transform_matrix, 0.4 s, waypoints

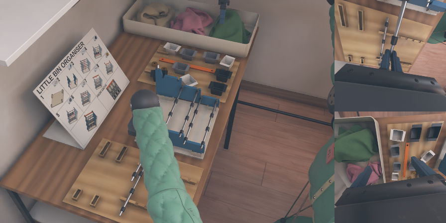R 560 -690 259, 0 0 -100, 0 100 0, 110. L 746 32 169, 0 0 -100, -98 18 0, 7. Camera 553 723 1105, 12 -67 -73, -98 -18 0
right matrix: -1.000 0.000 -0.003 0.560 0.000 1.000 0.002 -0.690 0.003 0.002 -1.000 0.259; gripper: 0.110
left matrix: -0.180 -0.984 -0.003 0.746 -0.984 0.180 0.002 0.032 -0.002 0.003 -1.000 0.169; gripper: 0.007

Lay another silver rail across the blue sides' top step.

right matrix: -1.000 0.001 -0.002 0.561 0.001 1.000 0.002 -0.690 0.002 0.002 -1.000 0.259
left matrix: -0.158 -0.987 -0.004 0.734 -0.987 0.158 -0.002 -0.107 0.002 0.004 -1.000 0.214; gripper: 0.000
